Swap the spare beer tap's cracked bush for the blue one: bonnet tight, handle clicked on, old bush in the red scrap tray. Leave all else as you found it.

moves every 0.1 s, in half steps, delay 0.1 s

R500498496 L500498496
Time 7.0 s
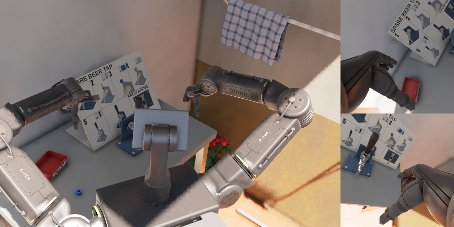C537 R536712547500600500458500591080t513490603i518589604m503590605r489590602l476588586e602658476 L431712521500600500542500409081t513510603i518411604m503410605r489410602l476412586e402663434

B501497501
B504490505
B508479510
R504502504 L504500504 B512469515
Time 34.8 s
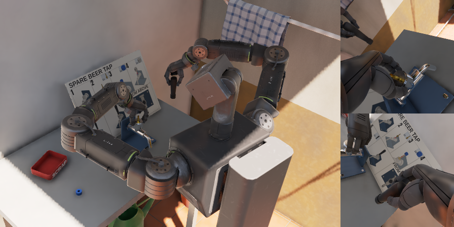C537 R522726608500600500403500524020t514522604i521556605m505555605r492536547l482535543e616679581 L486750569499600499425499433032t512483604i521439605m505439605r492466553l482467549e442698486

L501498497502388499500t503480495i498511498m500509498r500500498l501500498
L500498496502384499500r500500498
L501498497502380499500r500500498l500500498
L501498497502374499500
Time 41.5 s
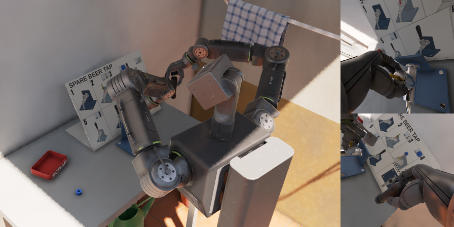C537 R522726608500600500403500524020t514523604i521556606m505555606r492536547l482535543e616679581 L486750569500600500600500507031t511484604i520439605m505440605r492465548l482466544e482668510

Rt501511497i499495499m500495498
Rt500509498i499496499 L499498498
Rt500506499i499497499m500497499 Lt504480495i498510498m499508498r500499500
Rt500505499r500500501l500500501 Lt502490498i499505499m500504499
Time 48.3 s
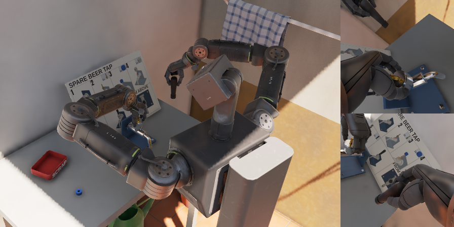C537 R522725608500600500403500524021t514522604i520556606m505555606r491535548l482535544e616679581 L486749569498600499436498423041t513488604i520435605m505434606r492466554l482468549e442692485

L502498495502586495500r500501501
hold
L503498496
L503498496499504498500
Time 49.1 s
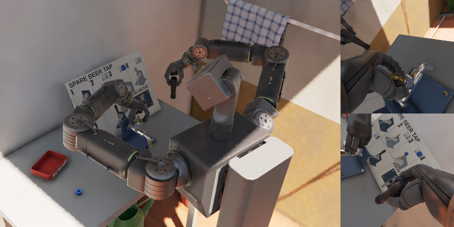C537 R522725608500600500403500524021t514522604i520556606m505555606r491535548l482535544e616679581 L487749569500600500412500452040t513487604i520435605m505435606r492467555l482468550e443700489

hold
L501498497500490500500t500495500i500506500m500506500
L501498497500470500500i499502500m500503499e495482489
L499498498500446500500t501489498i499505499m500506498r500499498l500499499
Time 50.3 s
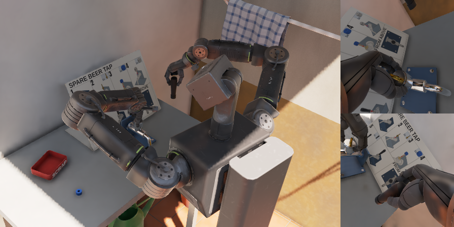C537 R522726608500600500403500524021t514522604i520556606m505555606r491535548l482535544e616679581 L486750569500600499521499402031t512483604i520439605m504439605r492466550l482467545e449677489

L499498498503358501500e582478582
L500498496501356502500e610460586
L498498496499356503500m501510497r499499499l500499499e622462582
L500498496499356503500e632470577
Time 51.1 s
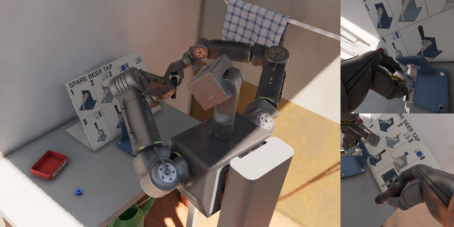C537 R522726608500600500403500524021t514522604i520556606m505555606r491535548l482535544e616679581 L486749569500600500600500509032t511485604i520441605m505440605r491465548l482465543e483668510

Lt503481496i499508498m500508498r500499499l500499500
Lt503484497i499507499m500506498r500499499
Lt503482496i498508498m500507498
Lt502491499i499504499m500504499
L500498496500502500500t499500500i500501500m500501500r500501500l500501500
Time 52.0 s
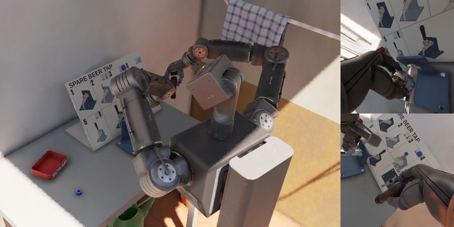C537 R522725608500600500403500524021t514522604i520556606m505555606r491535548l482535544e616679581 L486749569500600500600500496036t512487605i521438606m505438606r492465547l481465543e477669508

L499498498501626497500t500503500i500497500m500497500
L503498496501638497500t500501500m500497500r500500503l500500502e385526428
L503498496502642499500t500499500i499498500r500501503l501501503
L501498497502642499500m500499499r500501506l501502503
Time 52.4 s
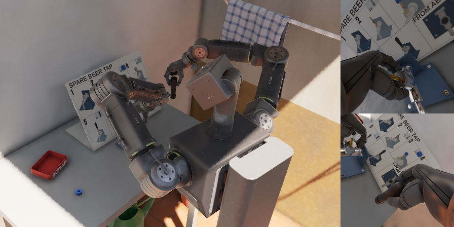C537 R522725608500600500403500524021t514522604i520556606m505555606r491535548l482535544e616679581 L486749569500600499572499431042t512489605i521435606m505435606r492465549l481466544e459671497

L498498496502638499500l501501504
L500498496501632497500r500500502
L501498497502628499500r500500502l500500502
L502498499504620498500t501499500l500500502e452574471
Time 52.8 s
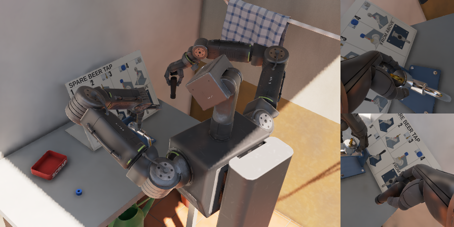C537 R522725608500600500403500524021t514522604i520556606m505555606r491535548l482535544e616679581 L486750568499600498501498400041t512488605i520435606m505434605r492466553l482467548e448677486

L501496502504616498500r500500502e452620484
L497498499503620496500
L496500497500628496500
L500498496501606493500
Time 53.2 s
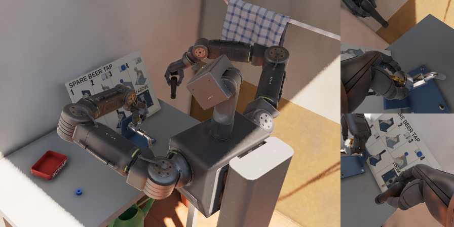C537 R522725608500600500403500524021t514522604i520556606m505555606r491535548l482535544e616679581 L486749569498600499436498423040t513487605i520435606m505434605r492466555l482467550e442696486

L504498496501566493500
hold
Rt500507498m500496498 L503498496
L501498497500500500500
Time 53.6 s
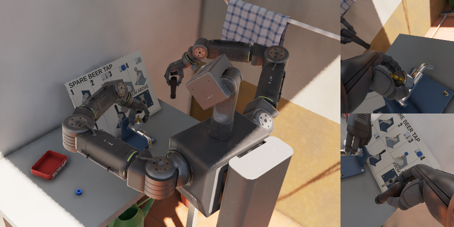C537 R522725608500600500403500524021t514522604i520556606m505555606r491535548l482535544e616679581 L486749569500600500412500452041t513487605i520434606m505434605r492466555l482467550e443702489

Ri499495498
Rt501511498i499494498m500495498 Lt500496500i500504500m500503500
Rt501513497i499494498m500494498 L501498497500496500500t500495500i500505500m500505500
Rr500501499l500500499 Lt500495500i500505500
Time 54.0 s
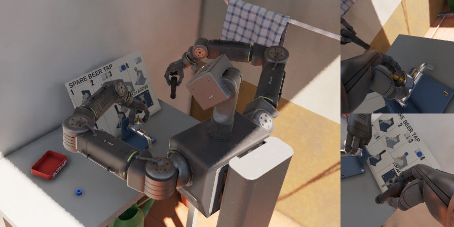C537 R522725608500600500403500524021t514522604i520556605m505555605r491535548l482535544e616679581 L486749569500600500412500452037t513486605i520437606m505436605r492466555l482467550e443701489

L500498496500494500500t500501500i500506500m500505500
L501498497500486500500t500497500i500502500m500501500
L499498498500466500500t501489498i499505499m500503499r500500499l500500499
L498498496501440502500t502481496i499507498m500506498r500500497l500500498
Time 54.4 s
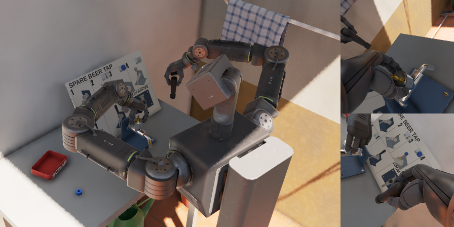C537 R522725608500600500403500524020t514522604i520556605m505555605r491536547l482535543e616679581 L487749569500600500414500449035t513486605i520440606m505439605r492466555l482467550e443701488

L498498496501414502500t502478494i499509497m500508497l501500498e493432472
L499498498500394500500t502479495i499511497m500510497r500500498l501500498
L499496498502382499500r500500498l501500498e517406494
L500496496501378497500r500500498l500500498
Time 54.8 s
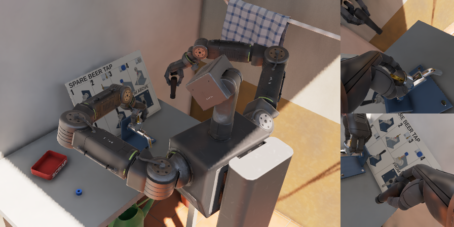C537 R522725607500600500403500524020t514522604i520556605m505555605r491536547l482535543e616679581 L486749569499600499451499413032t513483604i521439605m506439605r492466552l483467547e443687484

L501496497502374499500r500500498l500500498
L499496498502366499500
L499494498503360501500t503480495m499511497r500500498l500500498
L501494497503358501500e580462579
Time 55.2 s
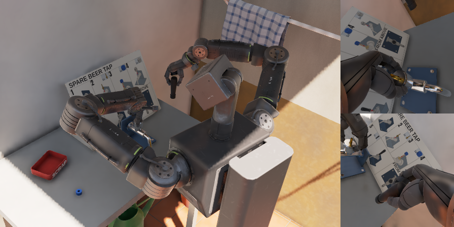C537 R522726608500600500403500524020t514522604i520556605m505555605r491536547l482535543e616679581 L486749569501600499523498403032t512483604i521440605m506438605r492467550l482467545e448681490

L501494497501358502500e615432586
L498494496499356503500t503480495i498511498m500510497r500499499l500499499e643418585
L498492496499356503500e638448578
L497492495497356504500e643466571
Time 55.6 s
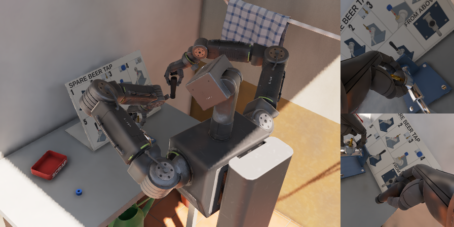C537 R522725608500600500403500524020t514522604i520556605m505555605r491536547l482535543e616679581 L486749569502600500587499451031t513484605i521440605m505440605r492466548l482466544e468670504

L500492496499384503500e619482554
L500492496499430503500m500508497r499499499l500499499e581488533
L503492496501470502500
hold
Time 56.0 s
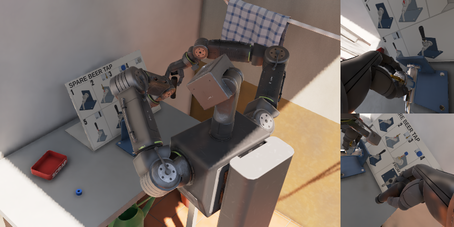C537 R522726608500600500403500524020t514522604i520556605m505555605r491536547l482535543e616679581 L486749569500600500600500509031t512484605i521441606m505440605r492465548l482465543e483667510

L500494496
Lt505478494i498510497r500499500
L501498497500500500500
hold
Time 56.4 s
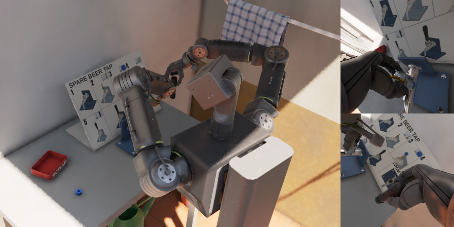C537 R522725608500600500403500524020t514522604i520556605m505555605r491536547l482535543e616679581 L486749569499600501599500511031t512484605i521441605m505440605r491464547l482465543e484667510

hold
hold
L499498498500500500500
hold
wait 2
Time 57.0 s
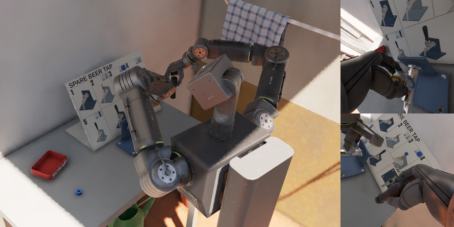C537 R522725607500600500403500524020t514522604i520556605m505555605r491536547l482535543e616679581 L486749569499600501599501510031t513485604i520441605m505440605r491464547l482465543e484667510

L501496497499502498500t504480496i498509498m500507498
L500494496496506497500t502491499i499504499m500503499
L500494496496522497500t500501500i500499500m500499500e474504493
L503494496497542499500e450512485
L503496496499578498500t500501500i500498500m500498500e419516469
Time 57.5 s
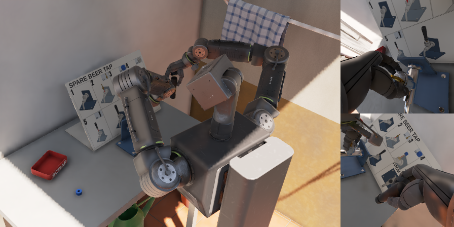C537 R522726608500600500403500524020t514522604i520556605m505555605r491536547l482535543e616679581 L486749569500600500600500503035t513487605i520440605m504440605r491464547l482465543e480667509

L501500497499610498500t500501500i500498500m500498500
L501500497499630498500t500503500i500496500m500496500e399508437
L503500496499640498500i500497500m500497500e380534426
L504500496502642499500
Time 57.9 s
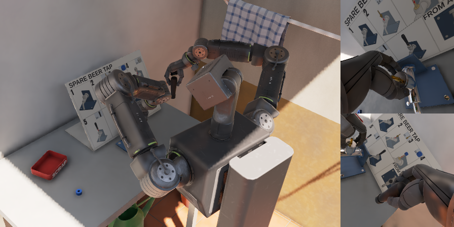C537 R522725608500600500403500524020t514522604i520556605m505555605r491536547l482535543e616679581 L486748569500600499583500444040t513489605i520437605m504436605r491464547l482465543e464669500

L503502496502642499500t500499500i500498500r500501503l500501501
L500502496502640499500m501499500l500502504
L502502495499638498500t500498500r500502504l500501503
L501498497501630497500r500501504l501501505
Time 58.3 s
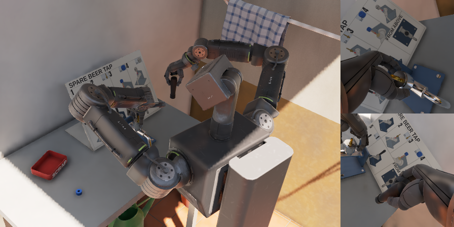C537 R522725608500600500403500524020t514522604i520556605m505555605r491536547l482535543e616679581 L486749569499600498516498401042t513489605i520434605m505435605r491465550l482467545e449676488

L500498500503622496500r500501504e453580472
L498496501504600496500r500500503l501500503e457606486
L498498501504564496500
Lr500500501l500500501
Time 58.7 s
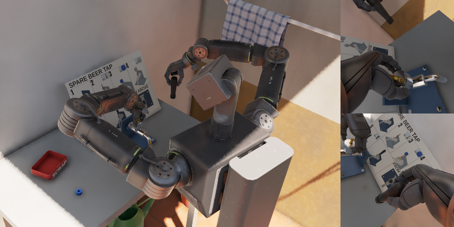C537 R522725608500600500403500524020t514522604i520556605m505555605r491536547l482535543e616679581 L486749569499600499451499413041t513488605i520434605m505434605r492466555l482467549e442689484

hold
hold
hold
L500500496500498500500t499498500i500502500m500502500
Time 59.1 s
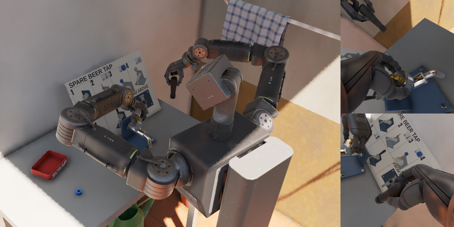C537 R522725607500600500403500524020t514522604i520556605m505555605r491536547l482535543e616679581 L486749569500600500444500417041t513488605i520434605m505434605r492466555l482467550e442691484

L500500496500494500500t499495500i500505500m500504500
Lt500495500m500504500
Rt500513497i500494499 L501498497500490500500t500498500i500505500m500504500
L501498497500478500500i500501500m500500501
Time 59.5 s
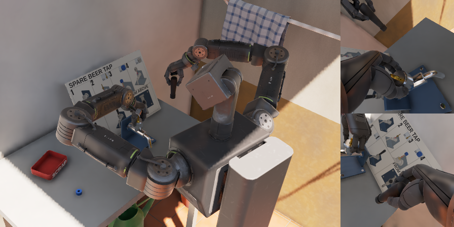C537 R522725608500600500403500524020t514522604i520556605m505555605r491536547l482535543e616679581 L486749569500600500447500415035t512485605i520438605m505437605r492466555l482467550e442690484

L501498497500460500500t501491498i499504499m500503499r500500499
L498498496500432500500t501483497i499507499m500506498r500500498l500500498
Rt500510498i498496499m500496499 L498498496500408500500t502479495i499509498m499509497r500500497l501500498
Rt500509498 L499496498500386500500t502481495
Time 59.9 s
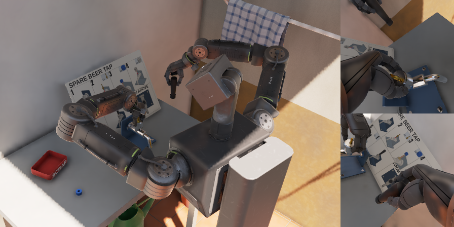C537 R522725608500600500403500524020t513522605i522556606m505555605r491536547l482535543e616679581 L486749569500600499471499404032t512483604i521439605m506438605r492466554l482467549e444683485

Rt500508498m500497499 L499496498502372499500t502481495i498511498m499511497r500500498l501500498
Rt501507498i499496499r500500501l500500501 L500494500503362501500r500500498
Rt500506498r500499501 L499494498503358501500r500500498l500500498e575474579
Rr500499502l501499502 L501494497501358502500e610446586
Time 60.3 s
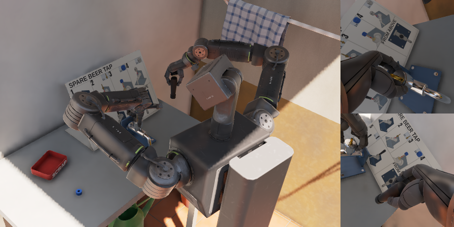C537 R522725608500600500403500524021t513522604i520556606m505556606r491536548l482535543e616679581 L486749569501600499543499410032t513483604i520439606m504439605r492466551l483467546e452678494

Rt501509498i499495499m500496498 L500496496499358503500r500500498l500500498e636430584
Rt501512497i499494498m500494498r500500499l501500500 L498494496499356503500e638450578
Rt501513497r500501498l500501499 L500494496499356503500e645464570
Ri499494498 L500494496499386503500t500480495m501509497r500499498l500499499e621480553
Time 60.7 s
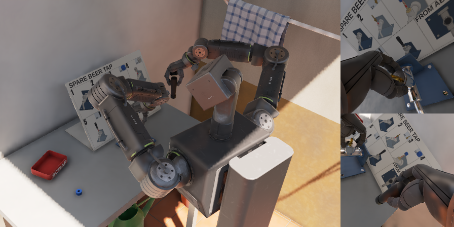C537 R522725608500600500403500524020t513522604i520556605m504555605r491535549l482534544e616679581 L486749569501600500596499471032t513484604i520440606m504439605r492467549l482467544e474669506

Rl500500499 L500494496499430503500
Rl500500499
Rr500500499
hold
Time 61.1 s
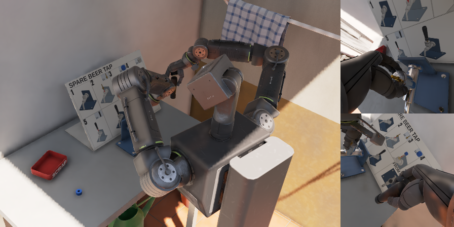C537 R522725608500600500403500524020t513522604i520556605m504555605r491536547l482535543e616679581 L486748569500600500599500511032t512484604i520440606m506439605r492466548l482466544e483667510

hold
L501478497e511486495
L501456497500504500500t501483496i499508498m499508497r500499499l500499499e513470487
L500438496500516500500t501484497i499507498m499507498e502462477
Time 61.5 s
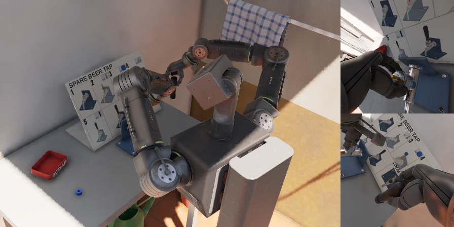C537 R522726608500600500403500524020t513522604i520556605m504555605r492536547l482535543e616679581 L486747569500600500599500511032t512484604i520440606m506439605r492466548l482466544e485665509

L502432495500528500500t501485497m500507498e484464468
L501418493500538500500t501486497r499499500e472460458
L500410487502542499500i499506499e465456448
L504430462502544499500t501487498m500506498e461450437
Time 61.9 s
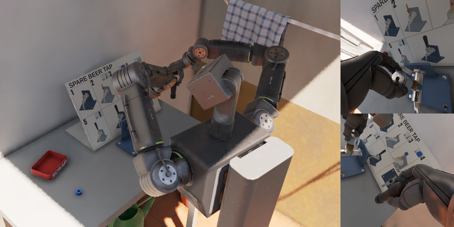C537 R522725608500600500403500524020t513522604i520556605m504555605r492536547l482535543e616679581 L486735568500600500600500495032t512484604i520440605m505439605r491465547l482465543e481658502

L505468435500546500500e469446430
L505522417500546500500
L498566416498544501500
L486596424499544498500e441520476
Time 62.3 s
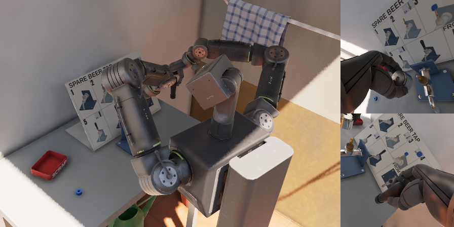C537 R522725607500600500403500524020t513522604i520556605m504555605r492536547l482535543e616679581 L487731559499600501595501468032t512484605i520440605m505439605r491464547l482465543e475651492

L469608435497544499500e414554485
L450608449499544498500e387584481
L434606462499544498500e385594472
L426602472499544498500e386606461
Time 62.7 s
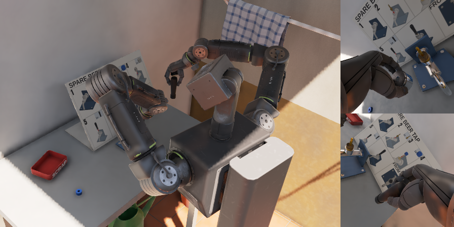C537 R522726608500600500403500524020t513522604i520556605m504555605r492536547l482535543e616679581 L481749549500600500584500445032t512484605i520440605m505439605r491464547l482465543e459662488

L426598481500544500500e393616451
L438590488500544500500e403622446
L451582491503540501500e421618446
L470568495503528501500e446598460
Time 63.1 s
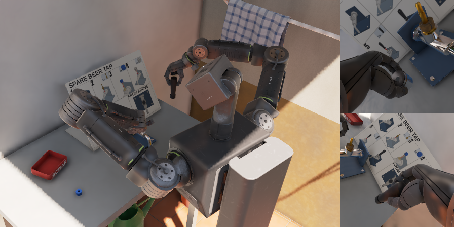C537 R522725608500600500403500524020t513522604i520556605m504555605r492536547l482535543e616679581 L470765546500600499566499425032t512484605i520439605m505439605r491464547l482465543e442681480

L485550496e469578478
L495530498e484550490
hold
L499504498500500500500
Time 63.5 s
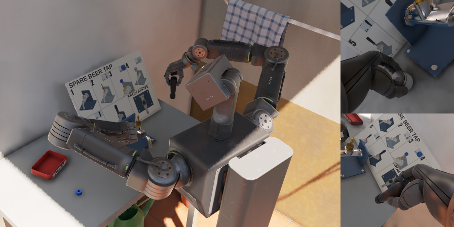C537 R522725607500600500403500524020t513522604i520556605m504555605r492536547l482535543e616679581 L467774546500600500559500419032t512484605i520440605m505439605r491464547l482465543e438691477

hold
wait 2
Lt501494499i500503499m500503499
L501500497t501500500i500501500m500501500
L501498497t500501500i500499500m500499500
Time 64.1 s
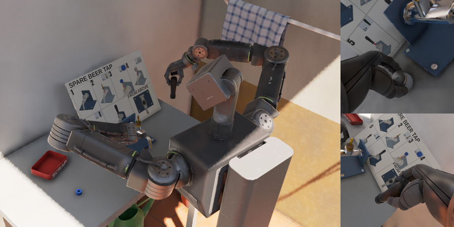C537 R522725608500600500403500524020t513522604i520556605m504555605r492536547l482535543e616679581 L467774546500600500559500419033t512484605i520439605m505438605r491464547l482465543e438691477

L501492497t500501500i500498500m500498500
L501470497500502500500t499501500i500497500m500497500
L503442501500506500500t500502500i500497500m500497500
L510414511500516500500t500504500i500495500m500496500r500500502l500500502
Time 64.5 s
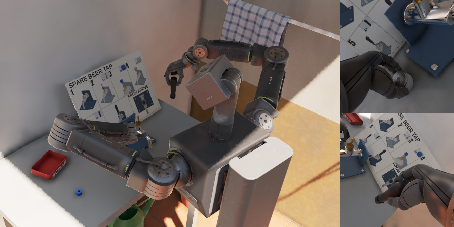C537 R522725608500600500403500524020t513522604i520556605m504555605r492536547l482535543e616679581 L467772546500600500559500419038t512486605i520437605m505436605r491464547l482465543e438689475

L521396523500528500500t500503500r500501503l500501503e514430484
L533388535500534500500r500502506l501502505
L541386546500536500500
Rt502513497 L549388554500538500500t501500500r500500503l500500503
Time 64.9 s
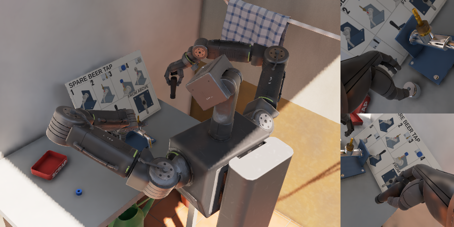C537 R522725607500600500403500524020t513522604i520556605m504555605r492536547l482535543e616679581 L470755550500600500546500411045t512489605i520432605m506432605r491466552l482467547e441677474

L552392559500538500500r500500502l500500501
L554398563502538499500l500500501e536454527
L556412563502538499500r500500502l501500501
L552462559502538499500
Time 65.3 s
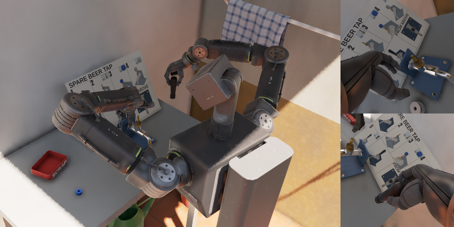C537 R522725608500600500403500524020t514523604i521556605m504555605r492536547l482535543e616679581 L479737561500600499525500403045t513489605i520432605m506432605r491466554l482467549e447669478

Rt500511497 L545520549502536499500
L529568530502536499500
L512584514502534499500
Ri499494499 L503580501502528499500e487550518
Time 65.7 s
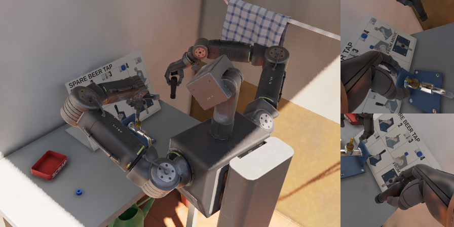C537 R522726608500600500403500524020t514523604i521556605m504555605r492536547l482535543e616679581 L486739569500600500504500400045t513489605i520432605m506432605r491466556l482467550e448674485

L498564496500518500500
L500538496
hold
Rt500510497m500495498
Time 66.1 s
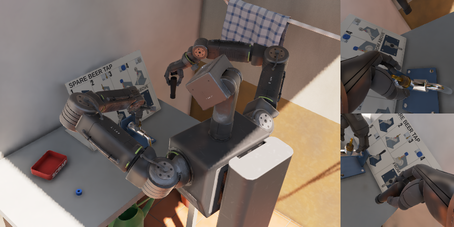C537 R522725608500600500403500524020t514523604i521556606m504555605r492536547l482535543e616679581 L486749569500600499493499400045t513489605i520432605m506432605r491466556l482467550e446679486

Rt500509498i499495499
Rm500496499
hold
Lt500495500i500505500m500505500
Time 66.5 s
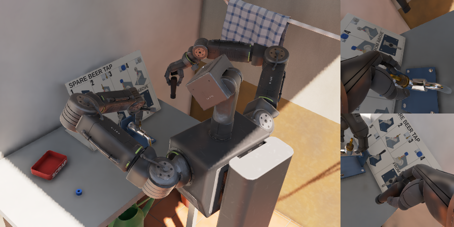C537 R522725608500600500403500524021t514522604i521556606m504555606r492536547l482535543e616679581 L486750569500600500493500400045t513489605i520432605m506432605r491466556l482467550e446679486

hold
Lt500495500i500505500m500505500
Rt500508498r500500501l500500501 Lt500495500i500505500m500505500
Lt500495500i500505500m500505500
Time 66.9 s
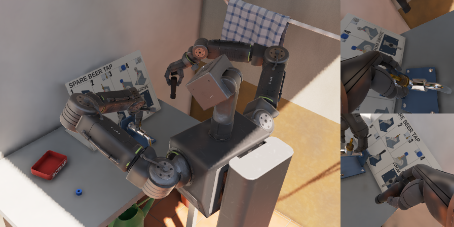C537 R522725608500600500403500524021t514522604i521556606m504555606r492536547l482535543e616679581 L486750569500600500493500400034t513484605i520438605m505438605r491466556l482467550e446679486

Rt500507498i499496499m500496498 Lt500495500i500505500m500505500
Rr500500501 Lt500495500i500505500m500505500
Lt500495500i500505500m500505500
Rt500511497i499494498m500495498 Lt500495500i500505500m500505500
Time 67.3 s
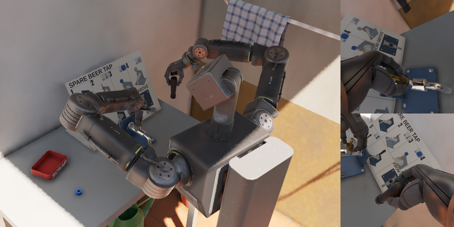C537 R522725608500600500403500524021t514522604i520556606m504555605r492536548l481535544e616679581 L486750569500600500493500400022t513478605i520444605m505444605r491466556l482467550e446679486

Rt501513497i499493498r500500499 Lt499495500i500505500m500505500
Rm501494498l501500499 Lt499499500i500502500m500505500
Lt500495498i499502499m500501499
Rm500494498 Lt501489497i499504499m500503498r500500498l500500499
